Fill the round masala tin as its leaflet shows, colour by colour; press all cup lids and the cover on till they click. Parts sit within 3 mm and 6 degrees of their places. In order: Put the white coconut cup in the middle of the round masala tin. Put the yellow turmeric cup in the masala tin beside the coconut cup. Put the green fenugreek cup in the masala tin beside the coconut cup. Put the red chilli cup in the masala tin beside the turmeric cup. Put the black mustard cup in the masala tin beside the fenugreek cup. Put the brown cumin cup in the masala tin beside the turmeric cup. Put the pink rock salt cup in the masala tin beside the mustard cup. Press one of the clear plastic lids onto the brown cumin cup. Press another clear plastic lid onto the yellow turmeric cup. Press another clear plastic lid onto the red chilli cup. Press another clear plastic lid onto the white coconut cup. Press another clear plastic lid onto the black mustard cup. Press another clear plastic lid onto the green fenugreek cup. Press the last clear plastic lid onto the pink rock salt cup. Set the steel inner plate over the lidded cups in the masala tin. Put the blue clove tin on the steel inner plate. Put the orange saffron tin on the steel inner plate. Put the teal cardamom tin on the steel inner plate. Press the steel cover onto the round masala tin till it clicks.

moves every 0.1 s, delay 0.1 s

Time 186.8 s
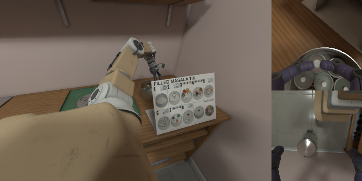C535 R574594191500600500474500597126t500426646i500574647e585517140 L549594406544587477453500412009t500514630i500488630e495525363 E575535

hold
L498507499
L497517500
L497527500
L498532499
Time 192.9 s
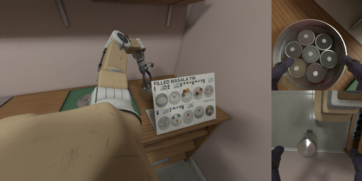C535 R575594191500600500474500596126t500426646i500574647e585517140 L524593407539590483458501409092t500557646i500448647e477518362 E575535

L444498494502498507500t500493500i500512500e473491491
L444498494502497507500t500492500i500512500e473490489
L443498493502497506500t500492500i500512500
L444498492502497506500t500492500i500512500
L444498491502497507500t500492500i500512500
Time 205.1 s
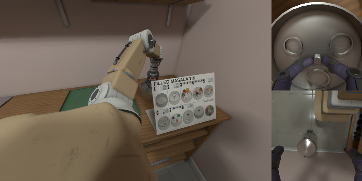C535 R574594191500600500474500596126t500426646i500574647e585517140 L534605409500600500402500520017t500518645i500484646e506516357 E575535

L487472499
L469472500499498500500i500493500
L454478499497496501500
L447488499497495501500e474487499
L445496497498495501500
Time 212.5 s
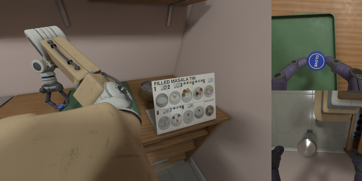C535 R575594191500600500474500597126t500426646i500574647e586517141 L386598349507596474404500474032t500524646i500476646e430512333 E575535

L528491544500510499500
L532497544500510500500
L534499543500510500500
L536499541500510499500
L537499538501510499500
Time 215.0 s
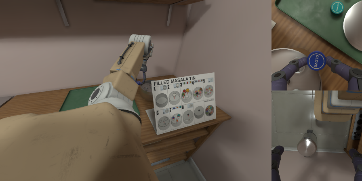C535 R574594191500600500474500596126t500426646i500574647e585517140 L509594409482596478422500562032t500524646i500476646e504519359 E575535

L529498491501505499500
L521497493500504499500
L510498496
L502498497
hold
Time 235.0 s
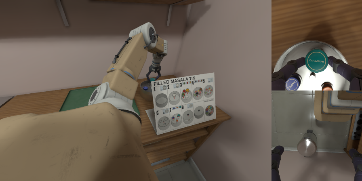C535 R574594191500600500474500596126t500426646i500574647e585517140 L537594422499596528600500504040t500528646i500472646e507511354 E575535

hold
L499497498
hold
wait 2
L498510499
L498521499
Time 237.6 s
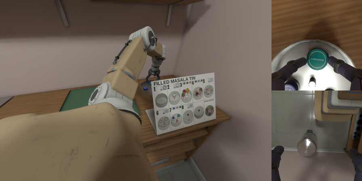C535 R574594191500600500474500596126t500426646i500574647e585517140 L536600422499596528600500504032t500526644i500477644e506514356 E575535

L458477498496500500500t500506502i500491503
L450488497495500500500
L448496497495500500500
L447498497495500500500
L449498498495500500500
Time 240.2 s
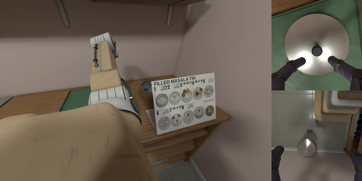C535 R575594191500600500474500596126t500426646i500574647e585517140 L452605420500600500600500504043t500530646i500470647e464520360 E575535

L499524498
L499515499t500496499i500505499
L499508499t500486496i500520494
L500503498t500495499i500508499
L500500498t500484496i500522493
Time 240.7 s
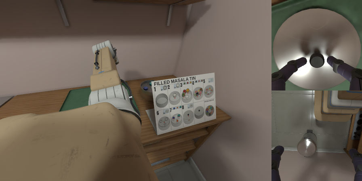C535 R575594191500600500474500596126t500426646i500574647e585517140 L452617420500600500600500504033t500526645i500476645e463527362 E575535

Lt500504502i500494503
Lt500500501i500503501
Lt500487496i500521492
Lt500474488i500538479
Lt500471485i500541474
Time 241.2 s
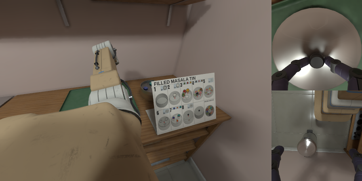C535 R575594191500600500474500597126t500426646i500574647e585517140 L452618420500600500600500504024t500522645i500481646e463527362 E575535

Lt500470485i500542475
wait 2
L499486498
L499473498
L499460499
L501452498
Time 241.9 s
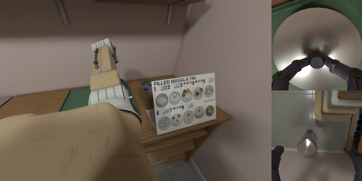C535 R575594191500600500474500596126t500426646i500574647e585517139 L452613419500600500600500504022t500520644i500482645e463523361 E575535

L510450497
L521456495
L534469494
L544483493e519488498
L548493493
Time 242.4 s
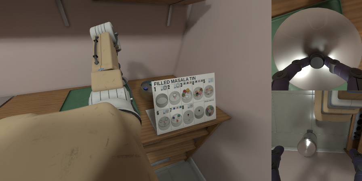C535 R575594191500600500474500596126t500426646i500574647e585517140 L461591419500600501600500504022t500520644i500482645e469509356 E575535

L549496492
L548497492
L548498492
L549498492
L549498492
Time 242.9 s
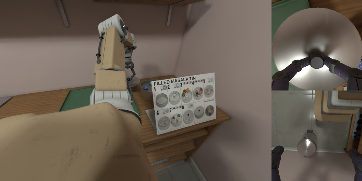C535 R575594191500600500474500596126t500426646i500574647e585517140 L488590415499600500600501504022t500520644i500482645e479505355 E575535

L549498492
L549497492
L549497492
L548497493
L542498493
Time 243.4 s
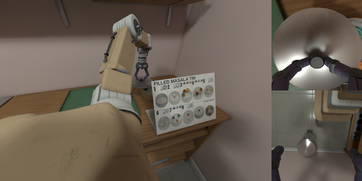C535 R575594191500600500474500596126t500426646i500574647e585517140 L514590412500600500600500504022t500520644i500482645e493505355 E575535

L535498494
L527498495
L518498496
L509497497
L502497498500500500500
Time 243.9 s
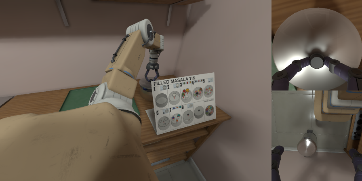C535 R574594191500600500474500596126t500426646i500574647e585517140 L532590409500600500600500504022t500520644i500482645e504508354 E575535

hold
hold
L500509498
L500518498
L499517499
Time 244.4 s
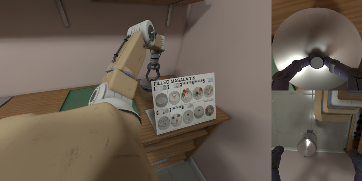C535 R574594191500600500474500596126t500426646i500574647e585517140 L533592409500600500600500504022t500520644i500482645e505510354 E575535

L499511498
L499509498
L498509498
L498512499
L498516499
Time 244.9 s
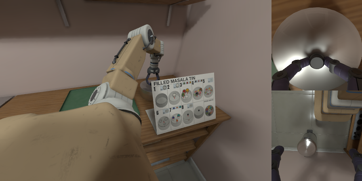C535 R574594191500600500474500597126t500426646i500574647e585517141 L534598410500600501600500504022t500520644i500481645e506513356 E575535

hold
hold
L497508499
L497502499
L497498499499500500500
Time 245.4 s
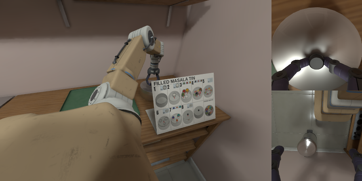C535 R575594192500600500474500597126t500426646i500574647e585517141 L534598410500600501600500504021t500519644i500481645e506513357 E575535

L497495499
hold
hold
L498497499
L498499499t500477490i500533483
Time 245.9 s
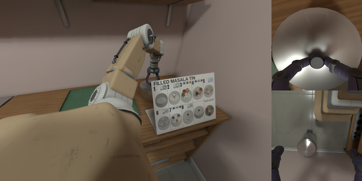C535 R574594191500600500474500596126t500426646i500574647e585517140 L533598409500600500600500504022t500520644i500482645e505512355 E575535

Lt500492497i500512496
Lt500501500i500499500
Lt500503500i500497500
Lt500504500i500495500
hold
hold
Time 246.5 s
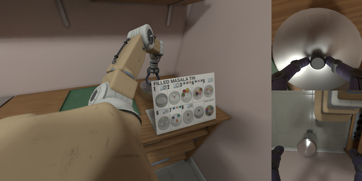C535 R574594191500600500474500596126t500426646i500574647e585517140 L533598409500600500600500504030t500525645i500478645e505512355 E575535

Li500497500
L500496498t500501501i500497501
L500488498t500502501i500497501
L499477498t500507501i500492501
L499464498t500511500i500488500
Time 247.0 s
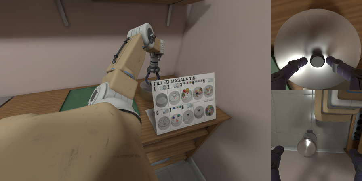C535 R574594191500600500474500596126t500426646i500574647e585517140 L533595409500600500600500504037t500527646i500474646e505511355 E575535

L499456498t500510500
L499459498i500493500
L499465498
L499472498
L499481498
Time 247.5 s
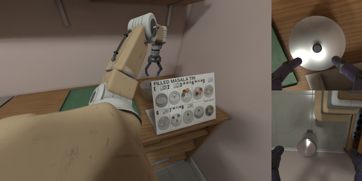C535 R574594191500600500474500596126t500426646i500574647e585517140 L533576409500600500600500504059t500538646i500462646e506504350 E575535

L499489499
hold
hold
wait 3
L499499497
hold
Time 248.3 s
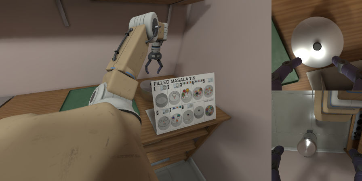C535 R574594191500600500474500596126t500426646i500574647e585517140 L533572409500600500600500504059t500538646i500462646e507503349 E575535

hold
hold
hold
hold
hold
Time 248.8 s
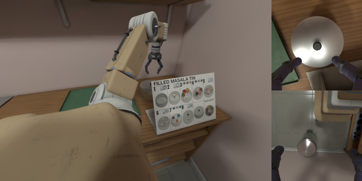C535 R574594191500600500474500596126t500426646i500574647e585517140 L533572409500600500600500504059t500538646i500462646e507503349 E575535

hold
hold
hold
hold
hold
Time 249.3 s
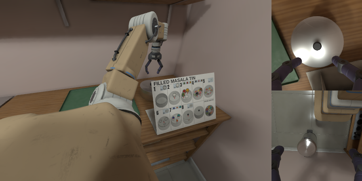C535 R574594191500600500474500596126t500426646i500574647e585517140 L533572409500600500600500504059t500538646i500462646e507503349 E575535

done
